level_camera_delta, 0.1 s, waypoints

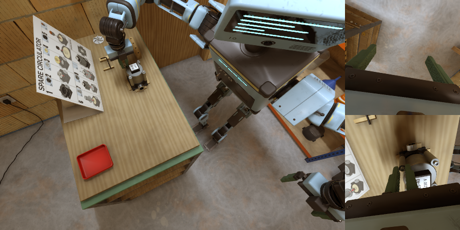R -216 692 582, 1 100 0, 89 -1 46, 14. L 420 606 2, 0 100 0, 59 0 -81, 110. Base. Camera 838, 2 91 41, 100 -3 0

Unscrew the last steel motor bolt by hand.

R500500500500475500486 L500500500500500500500 B500500500
